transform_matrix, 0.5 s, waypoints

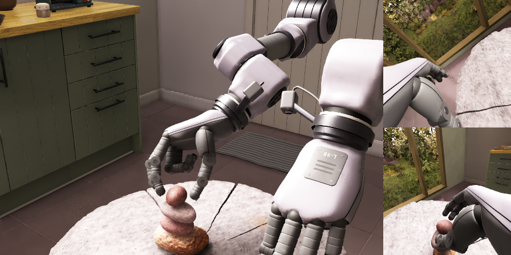R 559 -193 900, 61 24 -76, 45 -89 8, 39, tips 15 20 124, 23 73 125, 5 74 126, -11 40 63, -27 38 57. L 624 29 917, 0 0 -100, -100 0 0, 96, tips 15 12 123, 26 -105 124, 5 -106 125, -16 -106 122, -40 -102 103. Camera 1024 187 1253, -73 -56 -39, -60 80 0
right matrix: 0.656 0.446 0.608 0.559 0.385 -0.891 0.239 -0.193 0.649 0.078 -0.757 0.900; gripper: 0.039; thumb: 0.015 0.020 0.124; index: 0.023 0.073 0.125; middle: 0.005 0.074 0.126; ring: -0.011 0.040 0.063; little: -0.027 0.038 0.057
left matrix: 0.001 -1.000 0.000 0.624 -1.000 -0.001 0.000 0.029 0.000 0.000 -1.000 0.917; gripper: 0.096; thumb: 0.015 0.012 0.123; index: 0.026 -0.105 0.124; middle: 0.005 -0.106 0.125; ring: -0.016 -0.106 0.122; little: -0.040 -0.102 0.103

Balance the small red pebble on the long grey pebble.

right matrix: 0.651 0.447 0.614 0.557 0.390 -0.891 0.235 -0.195 0.651 0.086 -0.754 0.906; gripper: 0.050; thumb: 0.015 0.013 0.124; index: 0.024 0.081 0.125; middle: 0.005 0.081 0.125; ring: -0.011 0.040 0.066; little: -0.027 0.038 0.059
left matrix: 0.001 -1.000 0.000 0.624 -1.000 -0.001 0.000 0.029 0.000 0.000 -1.000 0.916
